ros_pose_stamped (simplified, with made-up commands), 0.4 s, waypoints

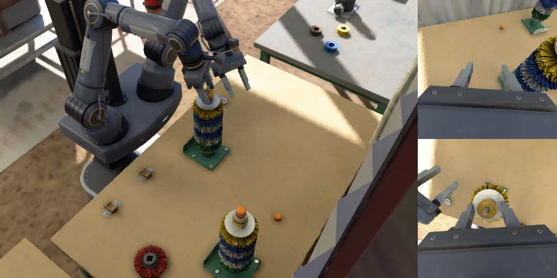R 439 -2 1031, 24 18 -95, 35 -93 -9, 52. L 469 140 949, 72 -31 -62, -39 -92 0, 55. Base. Camera 971 -731 1894, -37 52 -77, 81 59 0
right_pose: {position: {x: 0.4387, y: -0.0019, z: 1.0305}, orientation: {x: -0.973, y: -0.173, z: -0.135, w: 0.069}}
right_gripper: {position: 0.0515}
left_pose: {position: {x: 0.4686, y: 0.1398, z: 0.9495}, orientation: {x: 0.883, y: -0.180, z: 0.424, w: 0.088}}
left_gripper: {position: 0.0552}
base: {forward: 0.0000, left: 0.0000, turn_left: 0.000}

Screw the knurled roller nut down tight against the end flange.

right_pose: {position: {x: 0.4378, y: -0.0004, z: 1.0291}, orientation: {x: -0.997, y: -0.079, z: -0.009, w: 0.007}}
left_pose: {position: {x: 0.4686, y: 0.1398, z: 0.9494}, orientation: {x: 0.883, y: -0.180, z: 0.424, w: 0.088}}
